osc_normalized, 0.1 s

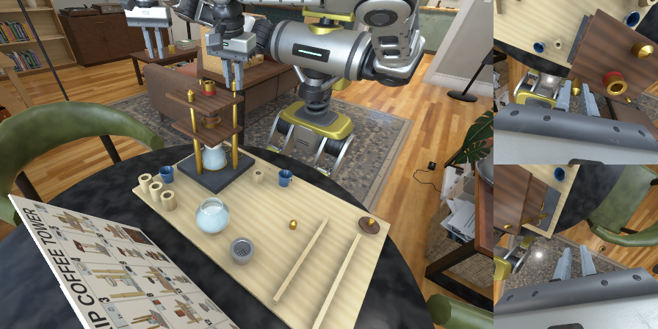R 386 -369 1104, 0 0 -100, 66 -75 0, 17. L 348 -87 1077, -17 -4 -98, 20 -98 0, 19. Base. Camera 792 312 1296, -61 -47 -64, -64 77 4

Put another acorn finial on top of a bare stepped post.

[0.000, 0.000, 0.000, 0.000, 0.000, 0.000, 0.68, 0.001, 0.000, -0.017, 0.000, 0.000, 0.000, 0.83, 0.000, 0.000, 0.000]
